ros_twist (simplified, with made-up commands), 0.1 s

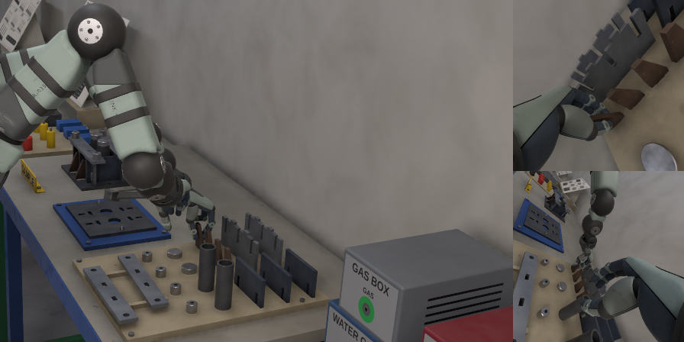R 438 -181 1044, 22 27 -94, 59 73 35, 30, tips 13 18 105, 20 61 105, 5 60 105, -8 34 56. L 597 31 897, 0 0 -100, -100 -1 0, 5, tips 13 -31 104, 20 -48 105, 5 -48 105, -9 -34 55. Base. Camera -121 -1508 1645, 46 83 -33, 88 -46 7

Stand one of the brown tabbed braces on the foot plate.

right_twist: {linear: {x: 0.000, y: 0.000, z: 0.000}, angular: {x: 0.00, y: 0.00, z: 0.00}}
right_gripper: {position: 0.030}
right_thumb: {thumb_x: 0.000, thumb_y: 0.000, thumb_z: 0.000}
right_index: {index_x: 0.000, index_y: 0.000, index_z: 0.000}
right_middle: {middle_x: 0.000, middle_y: 0.000, middle_z: 0.000}
right_ring: {ring_x: 0.000, ring_y: 0.000, ring_z: 0.000}
left_twist: {linear: {x: 0.000, y: 0.000, z: 0.000}, angular: {x: 0.00, y: 0.00, z: 0.00}}
left_gripper: {position: 0.000}
left_thumb: {thumb_x: 0.001, thumb_y: -0.011, thumb_z: -0.005}
left_index: {index_x: 0.000, index_y: 0.000, index_z: 0.000}
left_middle: {middle_x: 0.000, middle_y: 0.000, middle_z: 0.000}
left_ring: {ring_x: 0.000, ring_y: 0.000, ring_z: 0.000}
cmd_vel: {linear: {x: 0.000, y: 0.000}, angular: {z: 0.00}}
